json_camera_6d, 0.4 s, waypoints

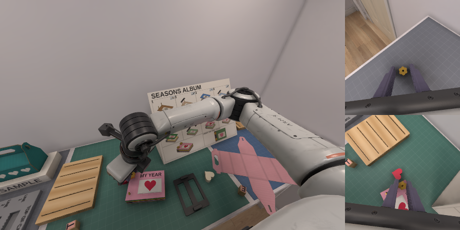R -145 203 416, -30 66 69, 51 -50 70, 24. L -898 376 238, -55 60 59, 23 -57 79, 42. Base. Head -26 36. Camera 1264, 0 -81 -58
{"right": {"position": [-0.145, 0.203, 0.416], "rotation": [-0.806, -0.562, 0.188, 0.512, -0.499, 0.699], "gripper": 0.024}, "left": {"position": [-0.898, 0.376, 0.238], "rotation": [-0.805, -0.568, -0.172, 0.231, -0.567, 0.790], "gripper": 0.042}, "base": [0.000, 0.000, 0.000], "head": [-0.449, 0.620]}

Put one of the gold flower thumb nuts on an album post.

{"right": {"position": [-0.144, 0.209, 0.420], "rotation": [-0.807, -0.559, 0.191, 0.512, -0.499, 0.699], "gripper": 0.042}, "left": {"position": [-0.899, 0.376, 0.239], "rotation": [-0.805, -0.568, -0.171, 0.232, -0.567, 0.791], "gripper": 0.018}, "base": [0.000, 0.000, 0.000], "head": [-0.449, 0.620]}
